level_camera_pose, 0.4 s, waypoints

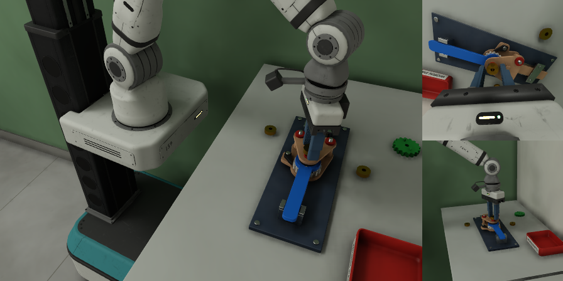R 188 478 539, 0 100 0, 1 0 100, 34. Base. Camera 562, -1 65 76, 100 1 0
R547620385500600500501500600034 B500500500

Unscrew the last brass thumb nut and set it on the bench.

R547619385500600500504500600000
